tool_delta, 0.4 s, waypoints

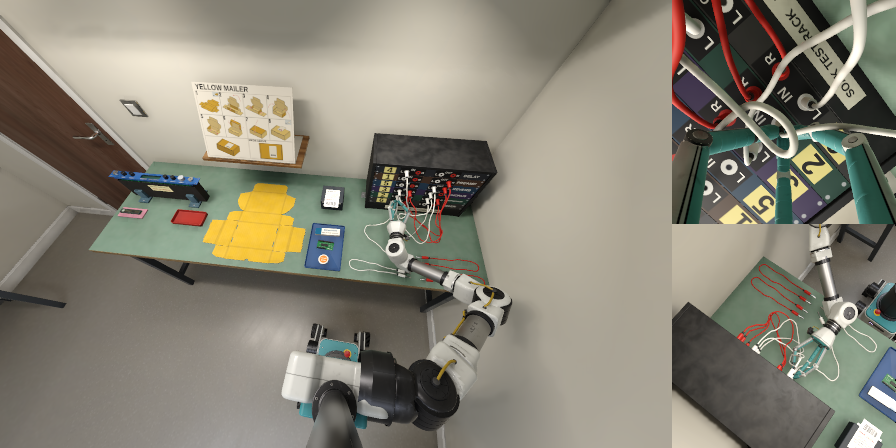R 297 912 664, 16 12 98, -93 34 11, 1, tips 0 -12 198, 6 3 200, -3 1 199. Base. Camera 1859, 0 86 51, 100 0 0

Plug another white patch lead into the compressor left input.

R499502483501508499512t500498501i506504500m491506500 B500500500
